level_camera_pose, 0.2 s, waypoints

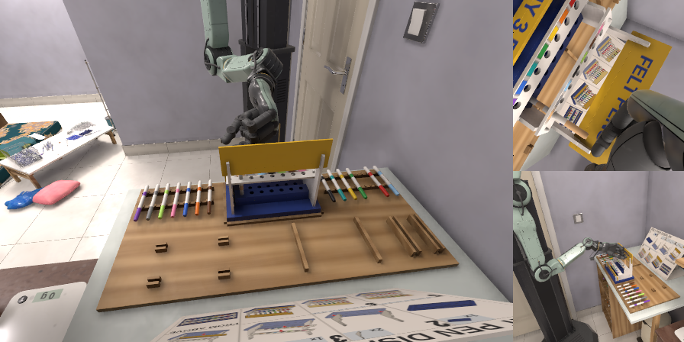R -56 283 464, -73 28 -63, 68 16 -72, 3, tips 19 40 148, 21 72 150, 8 52 89, -13 48 80. Base. Camera 489, -1 62 79, 100 1 0
R486571366427528437568516428003t500500500i500500500m500500500r500500500 B500500500

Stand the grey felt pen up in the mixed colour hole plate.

R481570365431542441570522433002r500500499
